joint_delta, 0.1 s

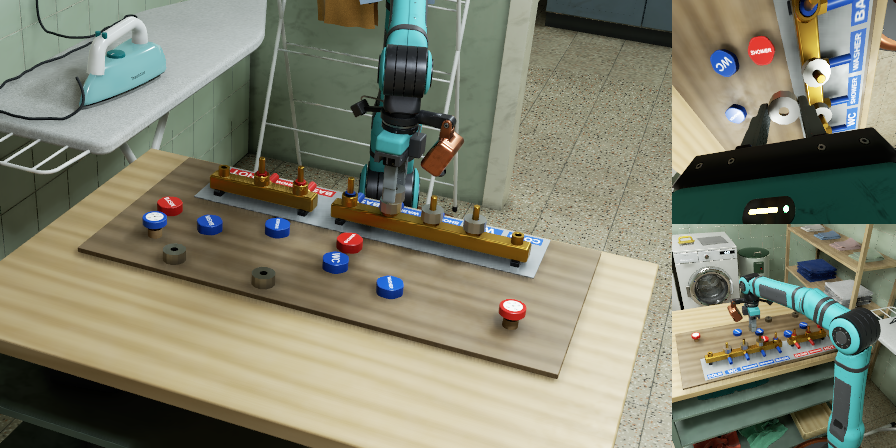R joints -26 2 99 0 79 -71, 610 272 134, 0 0 -100, -99 -13 0, 39. Base. Camera 2171 1005 1004, -77 -42 -48, -50 86 6

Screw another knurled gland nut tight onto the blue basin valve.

R535465528500508155490 B500500500
